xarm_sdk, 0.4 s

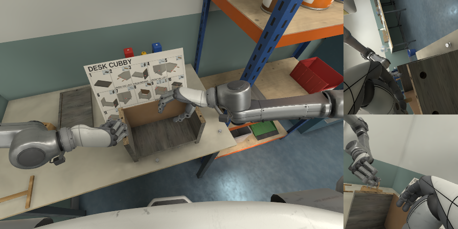R 443 -25 1010, -8 58 -81, 47 74 49, 46, tips 14 20 134, 25 82 135, 6 82 135, -12 83 131. L 418 142 1020, 82 -38 -42, 41 91 -2, 0, tips 18 -43 123, 19 -60 123, 7 -48 70, -11 -46 62. Base. Head -5 56. Camera 125 -6 1482, 56 -5 -83, -9 -100 0
right.set_servo_cartesian([442.9, -24.9, 1010.4, 148.9, -19.4, 158.9])
right.set_gripper_position(376)
right.move_thumb(13.5, 19.9, 133.9)
right.move_index(24.9, 82.1, 134.9)
right.move_middle(6.4, 81.8, 135.1)
right.move_ring(-11.8, 82.7, 131.5)
left.set_servo_cartesian([417.6, 142.2, 1020.0, -177.8, 65.3, 157.7])
left.set_gripper_position(0)
left.move_thumb(18.4, -42.9, 122.6)
left.move_index(19.4, -60.0, 123.3)
left.move_middle(7.1, -47.7, 69.8)
left.move_ring(-11.4, -45.6, 61.9)
base.move(0.0, 0.0, 0.0)
head.move(-5.1, 55.9)

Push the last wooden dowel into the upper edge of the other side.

right.set_servo_cartesian([443.0, -24.9, 1010.4, 148.8, -19.5, 158.9])
right.set_gripper_position(378)
right.move_thumb(13.6, 19.2, 133.8)
left.set_servo_cartesian([417.7, 142.7, 1013.4, -177.7, 64.1, 157.7])
left.set_gripper_position(4)
left.move_thumb(17.4, -47.9, 120.6)
left.move_index(20.1, -55.6, 121.3)
left.move_ring(-11.4, -45.6, 61.8)
base.move(0.1, 0.0, 0.0)
